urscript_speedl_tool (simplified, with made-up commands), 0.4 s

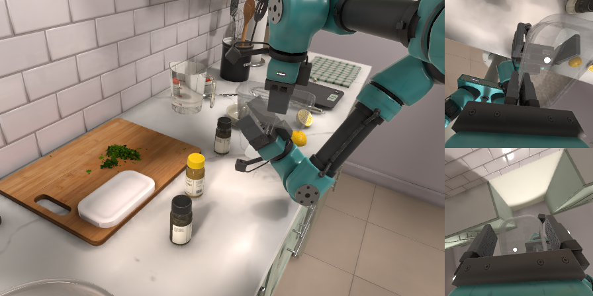R 98 355 701, -68 -70 21, -29 -1 -96, 90. L 142 303 643, 3 100 5, 30 -5 95, 7. Camera 566, 5 54 84, 100 -10 0

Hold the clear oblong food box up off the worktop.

right: speedl(in_tool([0.000, 0.000, 0.000, 0.00, 0.00, 0.00]), a=5)
right: rq_move(11)
left: speedl(in_tool([0.000, 0.000, 0.009, -0.01, 0.01, 0.00]), a=5)
left: rq_move(245)
